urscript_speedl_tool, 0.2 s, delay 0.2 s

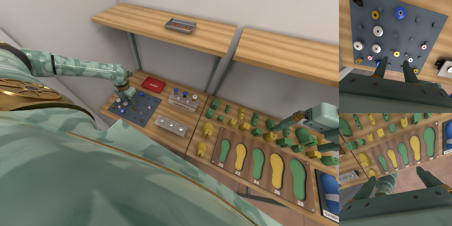R 402 338 113, 0 100 0, 84 0 -54, 110. L -233 548 408, 0 100 0, 90 0 -44, 41. Base. Head 32 59. Camera 630, 0 86 51, 100 0 0

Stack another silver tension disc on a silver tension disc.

speedl(in_tool([0.000, 0.000, 0.000, 0.00, 0.00, 0.00]), a=5) # right
rq_move(0) # right
speedl(in_tool([0.005, -0.099, 0.083, 0.00, 0.00, 0.00]), a=5) # left
rq_move(159) # left
set_base([0.000, 0.000, 0.00])
set_head([0.00, 0.00])
